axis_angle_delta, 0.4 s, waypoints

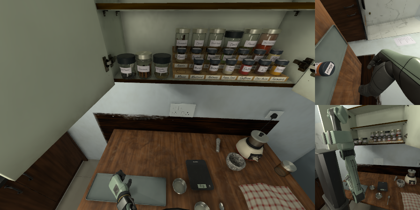R 294 349 190, 70 17 -69, 1 97 24, 43, tips 19 13 149, 19 99 150, 8 52 89, -13 48 80. Base. Head 24 38. Camera 109 35 1004, 72 32 -62, 40 -92 0

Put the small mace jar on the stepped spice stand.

position: -5.3 0.0 -10.9; rotation: 0.73 -0.56 0.38 8.6; gripper: 4.4; thumb: 0.0 -0.1 0.0; index: 0.0 0.0 0.0; middle: 0.0 0.0 0.0; ring: 0.0 0.0 -0.1
base: 0.0 0.0 0.0
